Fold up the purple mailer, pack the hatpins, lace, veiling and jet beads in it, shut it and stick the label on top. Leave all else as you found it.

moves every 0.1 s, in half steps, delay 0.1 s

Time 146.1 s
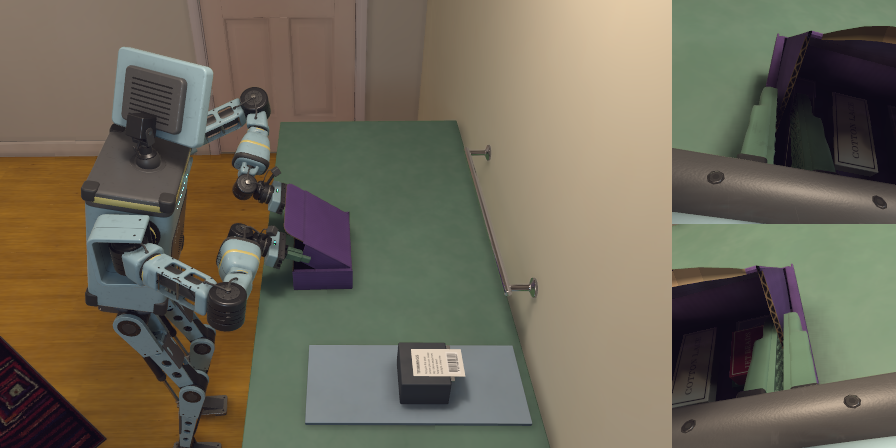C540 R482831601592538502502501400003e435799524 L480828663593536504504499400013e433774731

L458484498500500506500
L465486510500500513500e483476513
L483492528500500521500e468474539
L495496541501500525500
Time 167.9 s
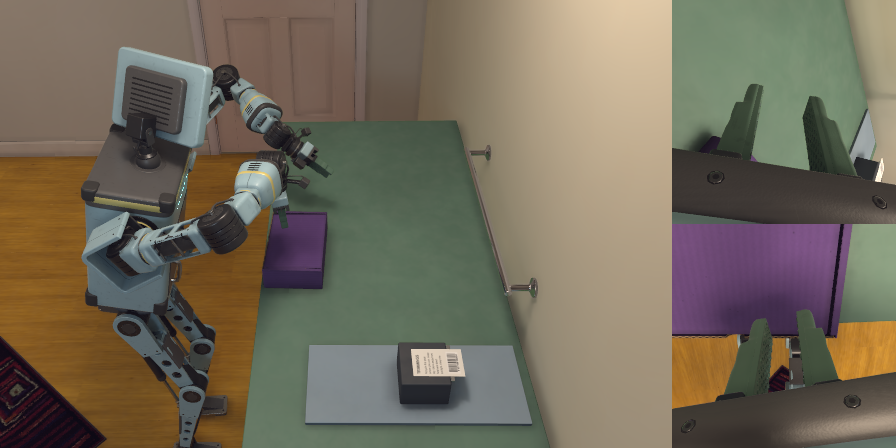C540 R463811618510599498518496402024e435755546 L499812691581555483536428441033e407766759

R480490502504516507500 L522498546491492490500
R490496501503508503500 L513496521
hold
L500500500
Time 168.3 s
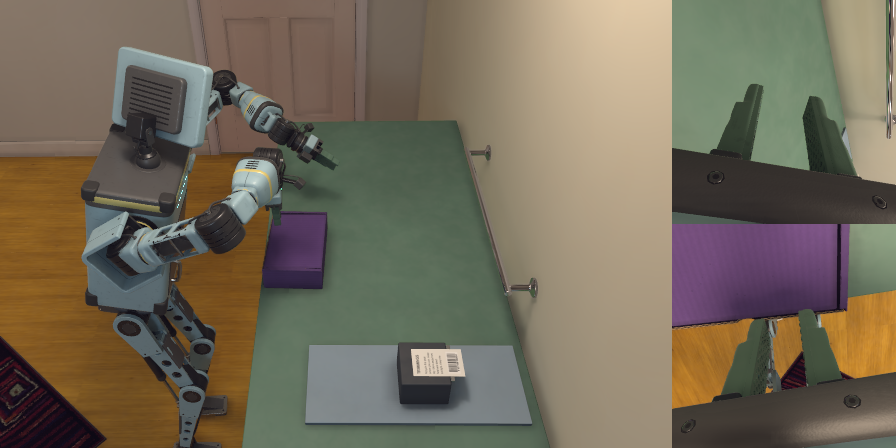C540 R459809619505600501507500400024e433753545 L503811700585550484535423447033e402774764

R502500499
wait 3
L499500498
hold
hold
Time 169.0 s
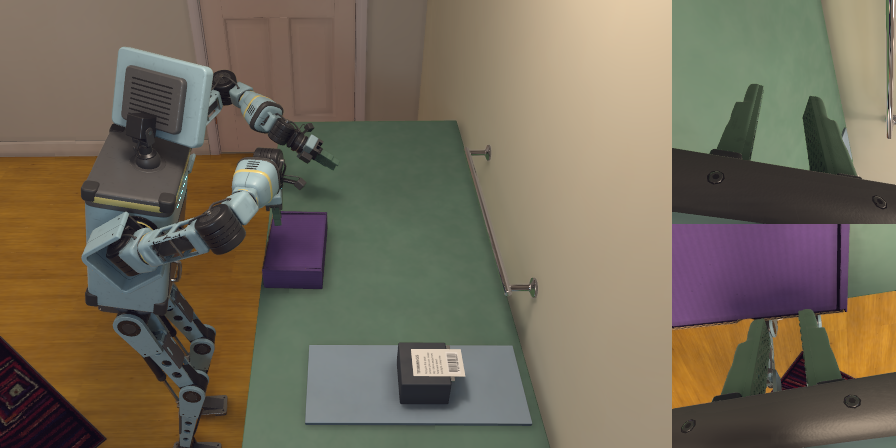C540 R459809619505600501508500400024e433754545 L503812699585550484535423447033e402774764

hold
B501499498
B502498492
B504496483
B507493473
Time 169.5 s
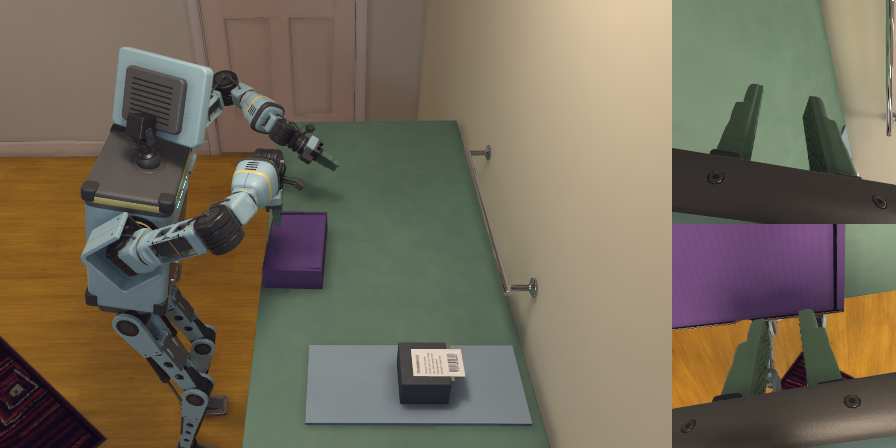C540 R459809617505600500506500400024e433754544 L505812697585550483534423446033e404774763

B509490464
B511488455
B513486448
B515484441
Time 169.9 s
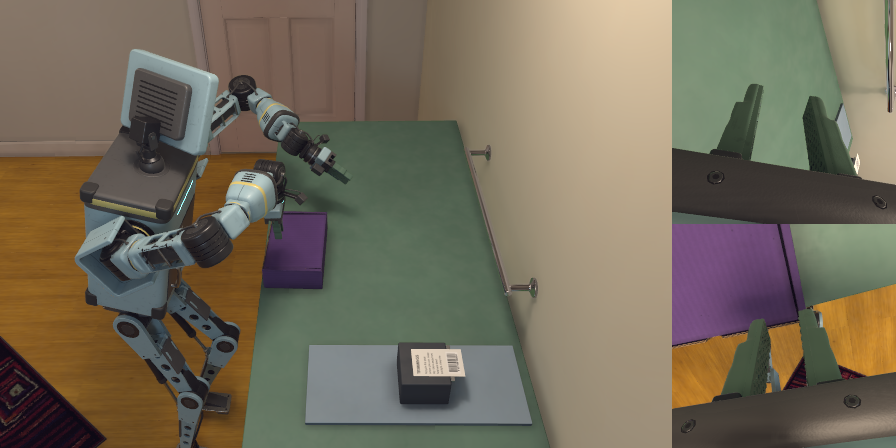C540 R461809601505600500495500400024e427754533 L516812675583550473528423442033e421774754

B516483435
B517481429
B519479425
B520478421
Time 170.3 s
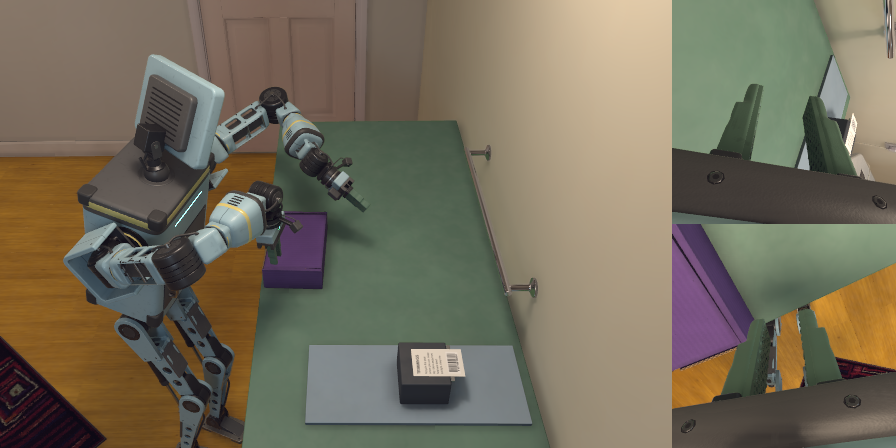C540 R460809573505600499475500403024e414754514 L528812635575550457516423438033e450774732

B520478419
B519478418
B520477417
B520477417
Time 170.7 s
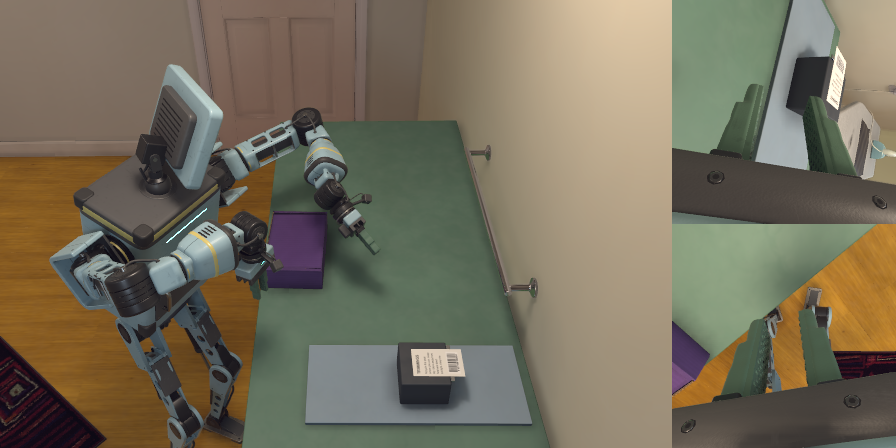C540 R452809540505600498452500412024e393754494 L533812584563550440500423436033e480774697

B519478419
B518479423
B518480427
B517482432
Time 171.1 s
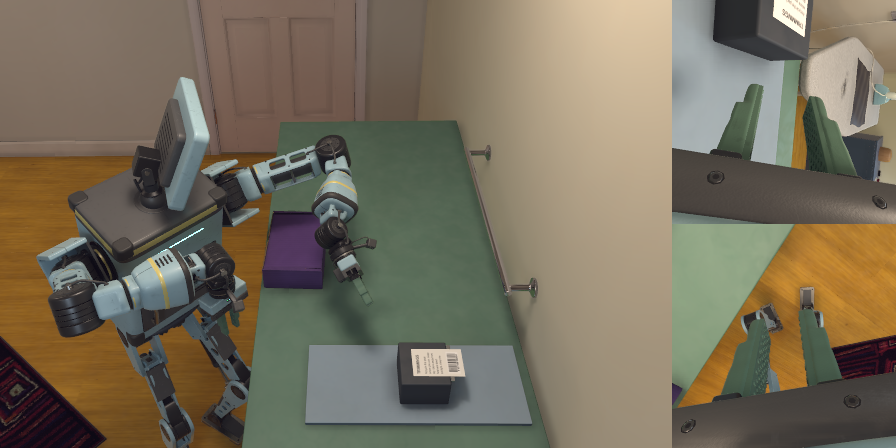C540 R435809510504600497433500426024e367754480 L524812534547550427485423438033e500774656

B516483437
B514485444
B512487451
B510489459
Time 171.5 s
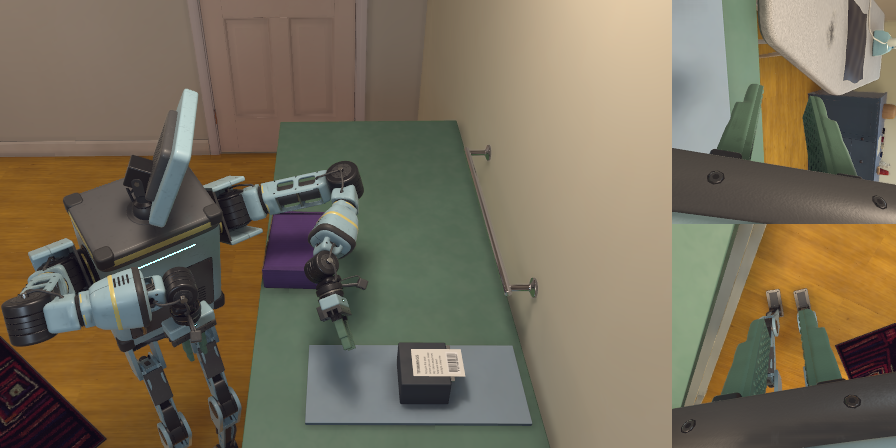C540 R419809491503600496421500439024e345754473 L510812498533550420474423441033e509774621

B508492467
B506494476
B504496485
hold
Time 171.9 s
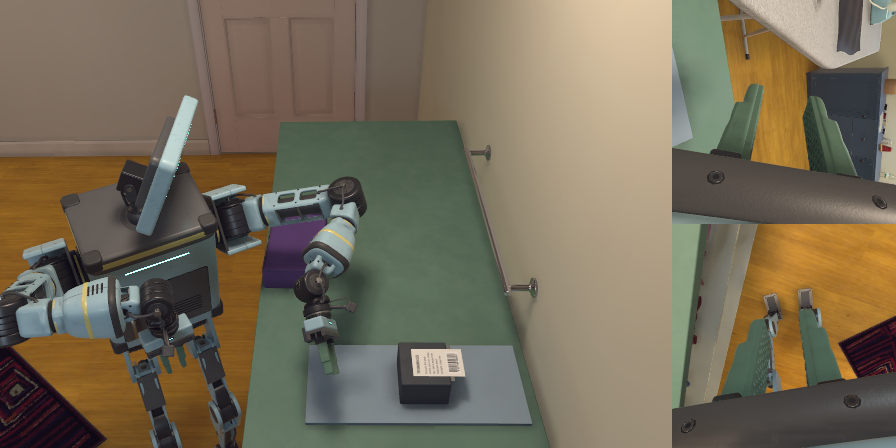C540 R409809483503600496415500447024e332754471 L501812481526550417469423444033e511774602

hold
hold
hold
hold
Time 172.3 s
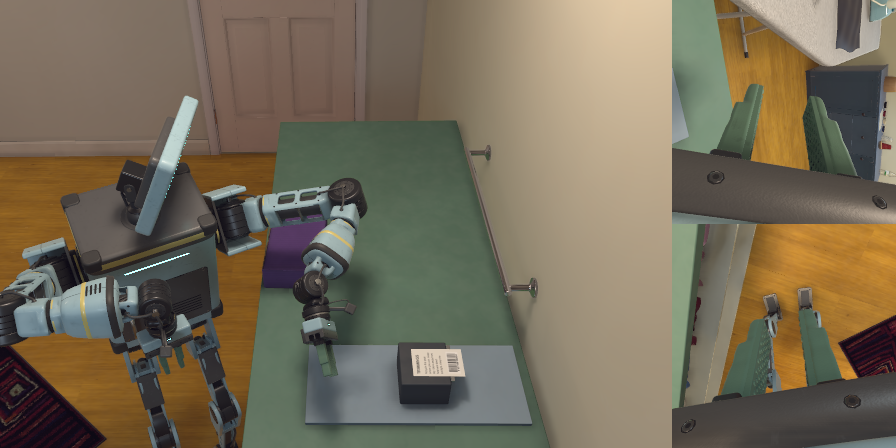C540 R409809483503600495415500447024e331754471 L501811481525550417469423444033e511774600

L504500499
L524500503494498502500
L548498509488494503500
L575498513483492505500
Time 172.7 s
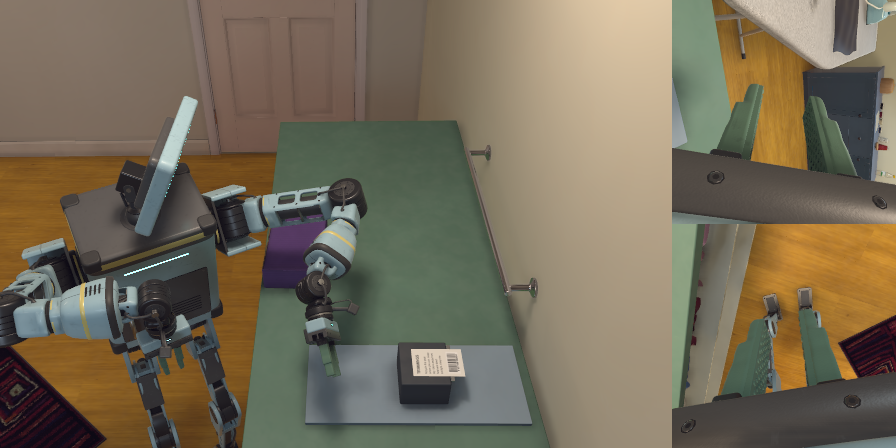C540 R408809483503600496415500447024e331754471 L504811481526548416470421446033e511775601

L594496516479492506500
L602500520479492506500e503532545
L602500526479492506500e500528544
L597500532479494506500e499528544
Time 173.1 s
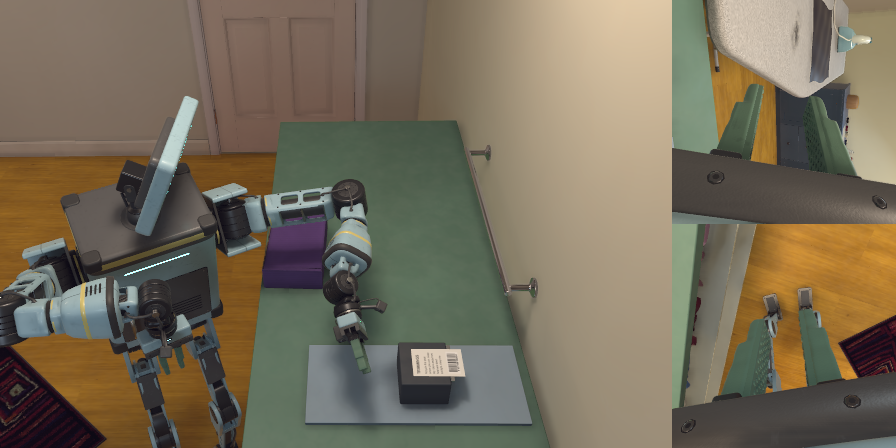C540 R408809483503600495415500447024e331754471 L524811485529537411477413457033e512782610

L597502538479494506500e497530540
L594504543479496506500e496526537
L591508548481498506500
L589508553481498506500
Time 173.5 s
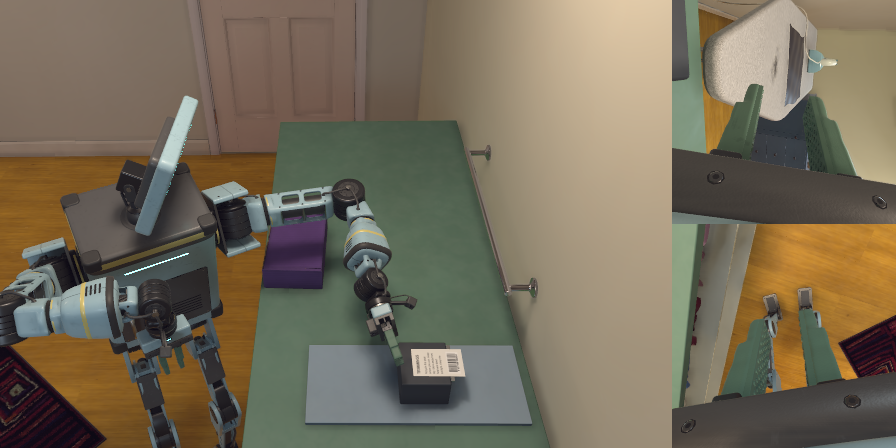C540 R408809483503600495415500447024e331753471 L544812493530524408483406470033e512788618

L585506554483500505500
L582510559485504506500
L579510562485506506500
L574516568487506506500
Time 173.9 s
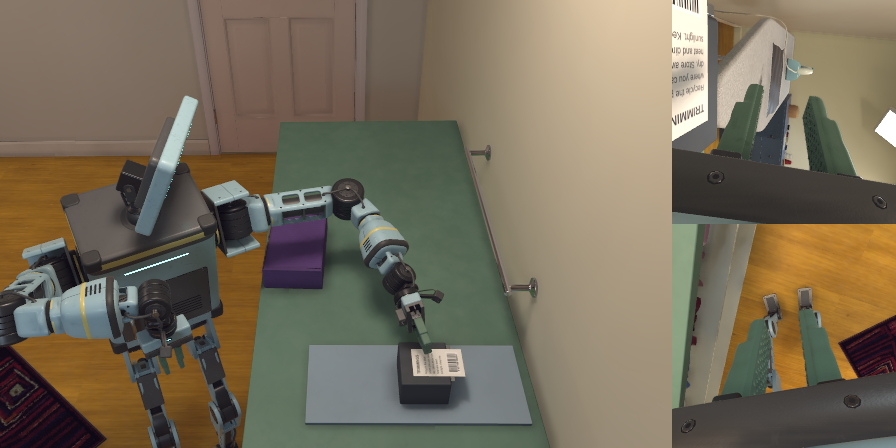C540 R408809483503600495415500447024e331754471 L563814504527514405487403481033e511792624

L569520571489508505500
L564520575490510503500
L557524573490512503500
L549540554493512504500
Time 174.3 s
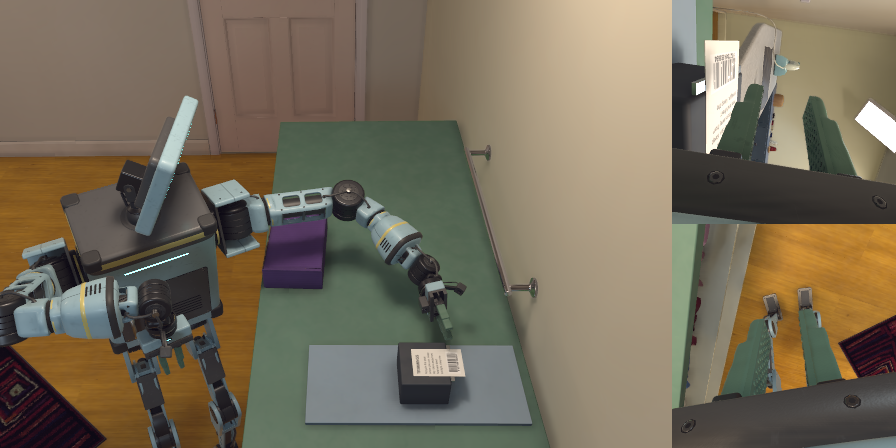C540 R408809483503600495415500447024e331754471 L578818520521508402489401490033e511793625

L540552528496510501500
L525550499
L511538482
L501520483
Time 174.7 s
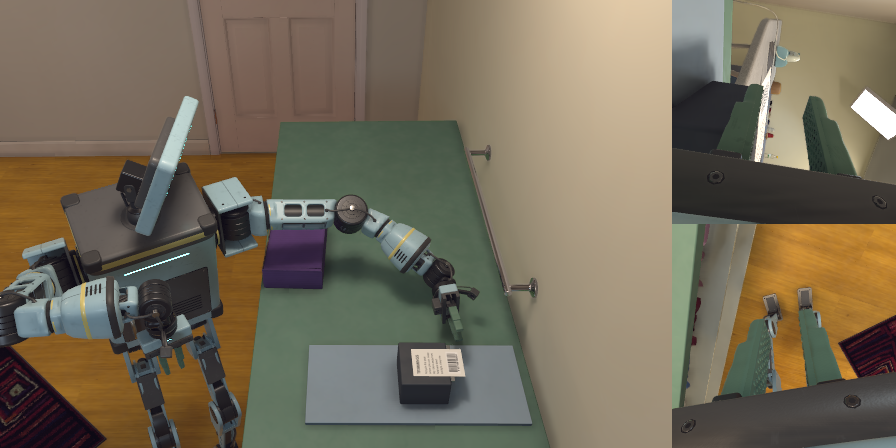C540 R409809483503600495415500447024e331754471 L585829524514506401490401493033e513798615

hold
L500500500
hold
hold
L500502492
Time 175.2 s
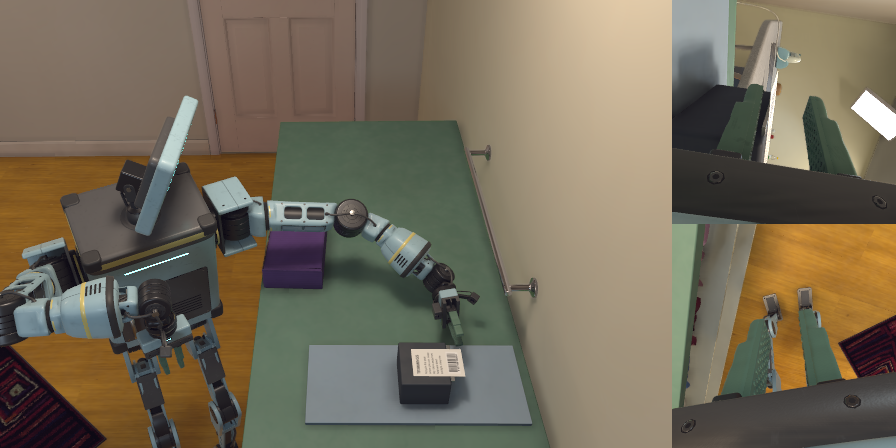C540 R408809483503600495415500447024e331753471 L585831522515505401490401493033e513800612

L499502482
L498504473
L499506467
L498506465
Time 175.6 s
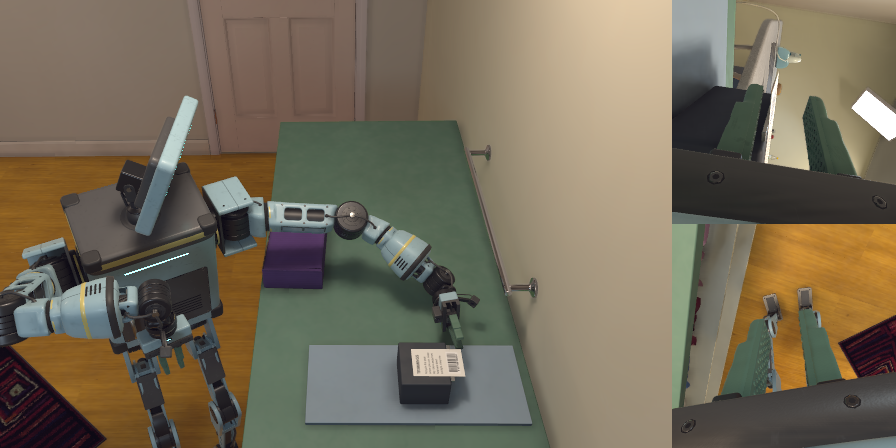C540 R408809483503600495415500447024e331754471 L584831519515505401490401493033e513800609

L496504466
L496504474
L499504482
L499502490
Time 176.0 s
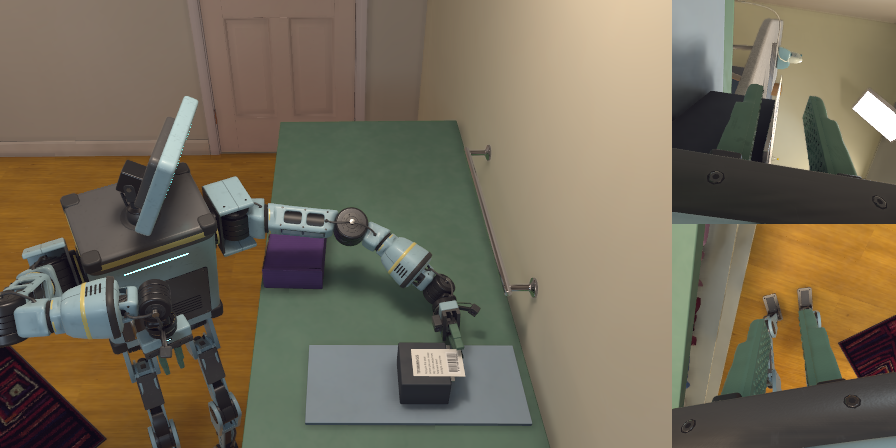C540 R408809483503600495415500447024e331754471 L583832512515505401490401493033e513802604

hold
hold
L501500502500500500467
hold
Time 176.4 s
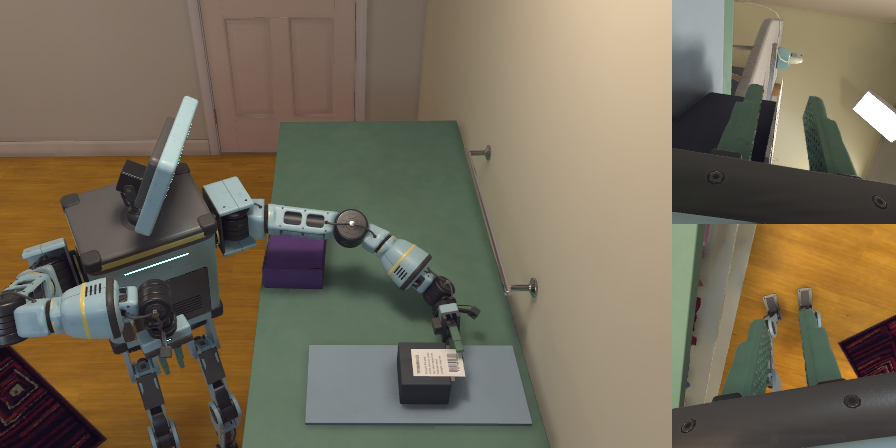C540 R408809483503600495415500447024e331753471 L583832511515505401491401493033e513802603

hold
hold
hold
hold
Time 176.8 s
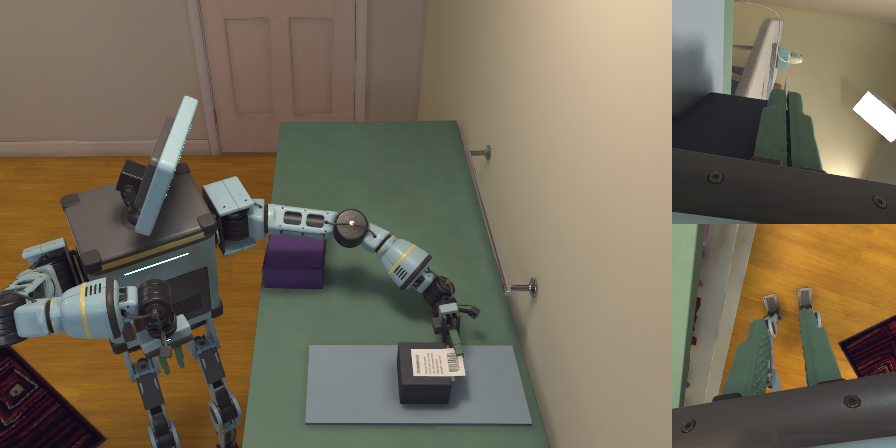C540 R408809483503600495415500447024e331753471 L583832511515505401491401493000e513802603

L502496499
L506488500
L511470501
L515456500
L512450499
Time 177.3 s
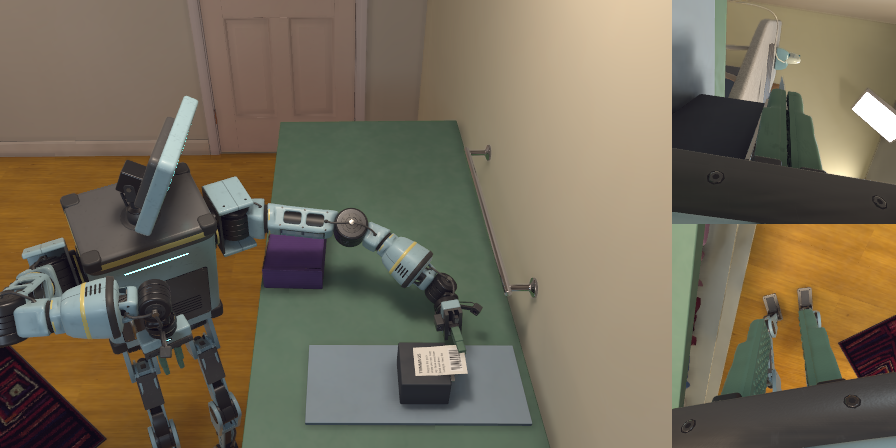C540 R408809483503600495415500447024e331754471 L585828511515505401490401493000e513801603

L513448500
L515450500
L514452498
L510460499
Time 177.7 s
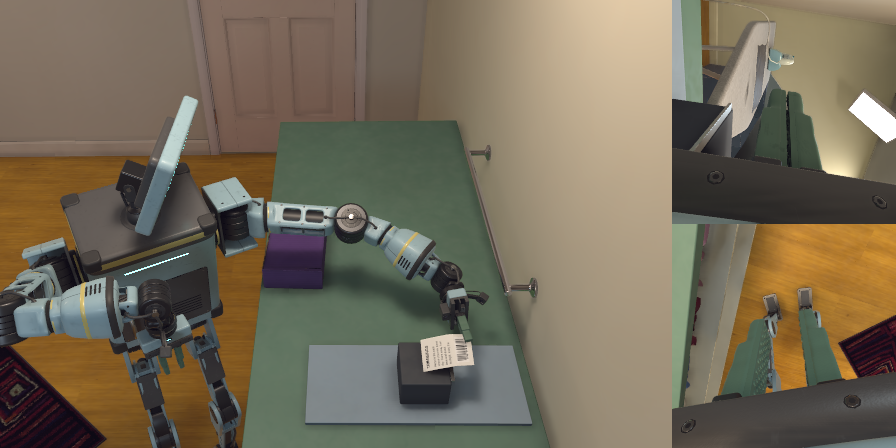C540 R408809483503600495415500447024e331753471 L588817511515505401490401493000e513797602

L506472500
L502486499
hold
hold
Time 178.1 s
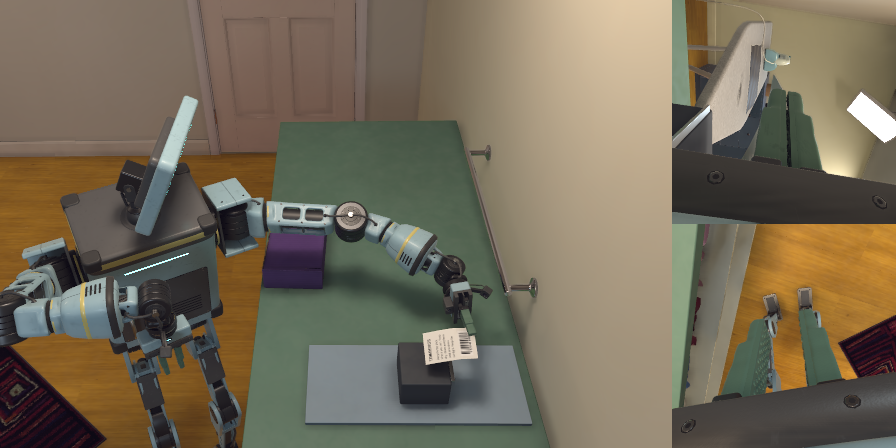C540 R408809483503600495415500447024e331754471 L589812511515505401490401493000e513794601

hold
L477498492501506502500
L449496484501512502500
L422492475500516500500
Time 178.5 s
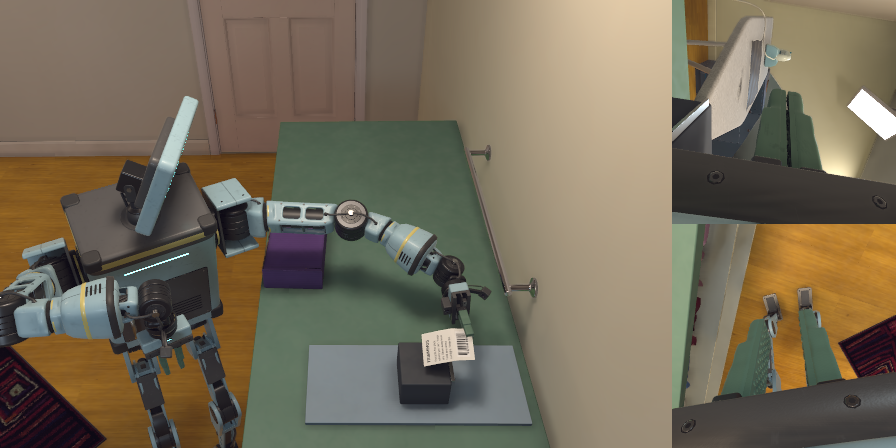C540 R409809483503600496415500447024e331754471 L586812509512506401491401493000e513794602

L404492470500518500500e498478549
L394490467498522501500
L394490467499522502500
L394492467500522500500
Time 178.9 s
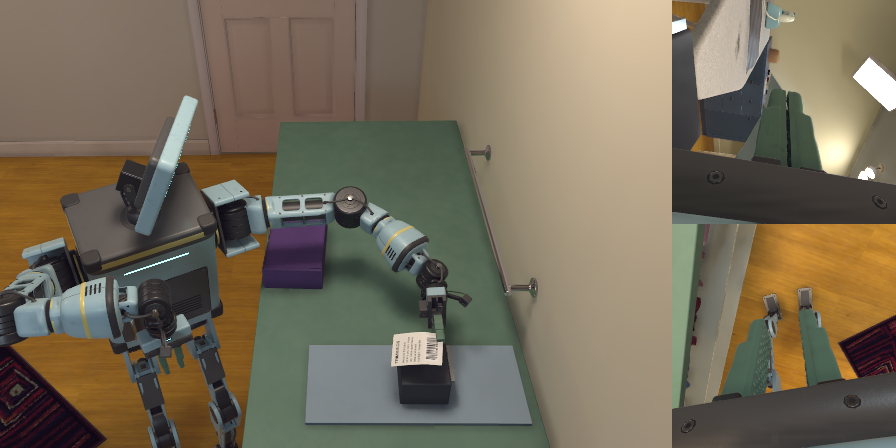C540 R408809483503600495415500447024e331753471 L565810503498505400490401495000e513790612

L395492469500522500500
L394496473500524500500
L395500475500524500500
L395502475500522500500
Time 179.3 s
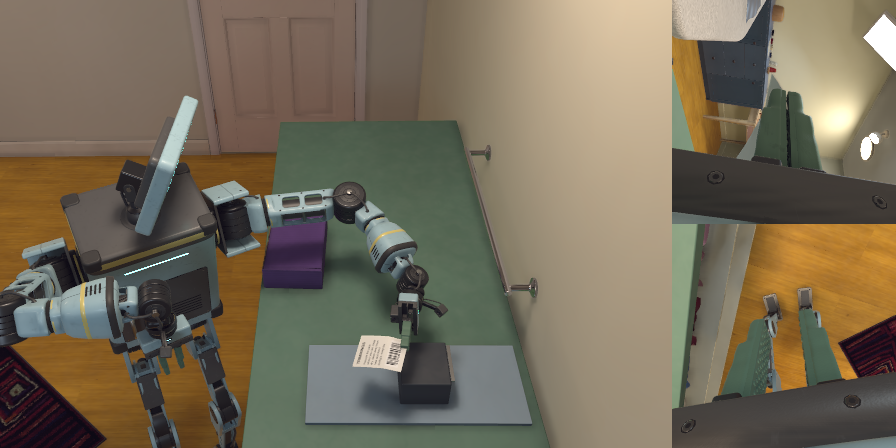C540 R408809483503600496415500447024e331753471 L542808498482506402489401497000e512789617

L393502476501522502500e501492496
L391500478501522502500
L391500478500524500500
L392502482500524500500
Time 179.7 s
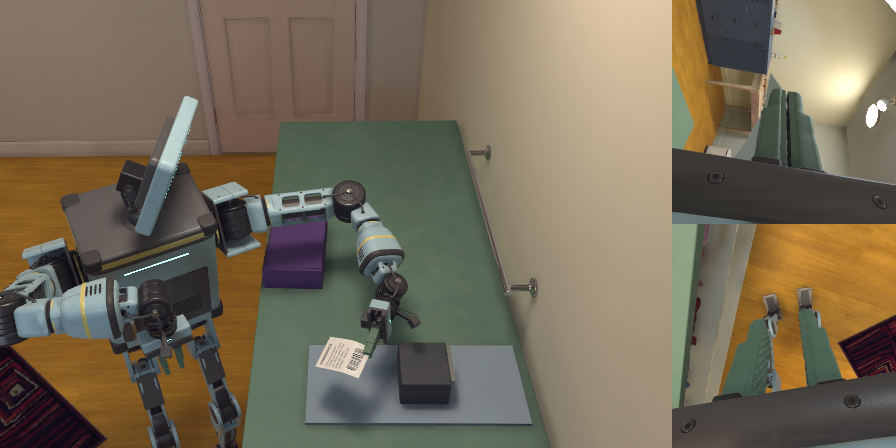C540 R408809483503600496415500447024e331754471 L519809493467506406489401498000e512788617

L393504484500524500500
L394504486498524501500
L392502486498524501500
L392502486500524500500
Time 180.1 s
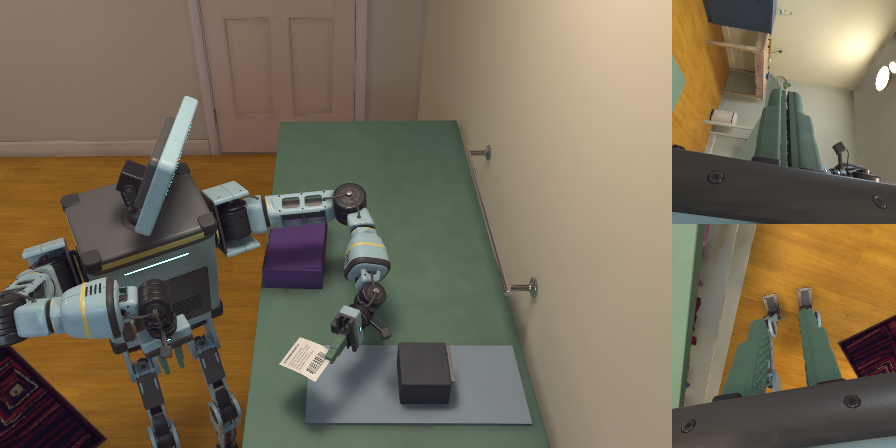C540 R408809483503600495415500447024e331754471 L496810490451505413488401501000e513788613

L392500488500524500500e502488464
L393502490500524500500
L393502492500524500500
L392502495500524500500
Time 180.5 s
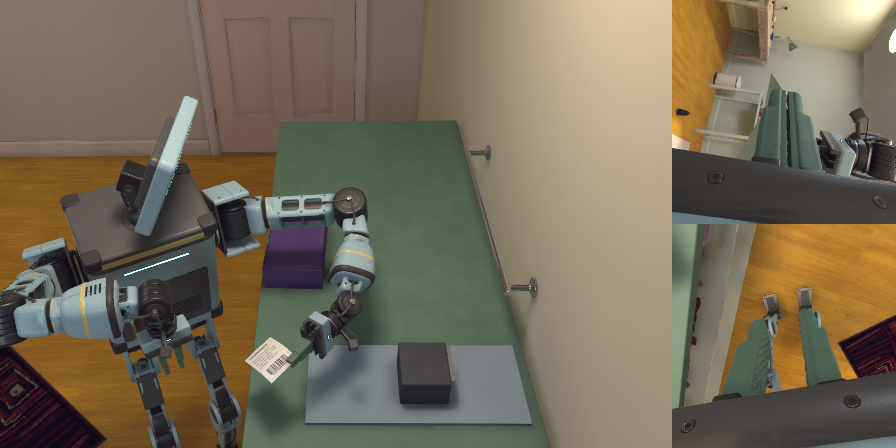C540 R408809483503600495415500447024e331754471 L472810487436506423488401502000e513786606

L396500495500524500500
L417500495500518500500
L443500496501512502500
L471502500501508502500
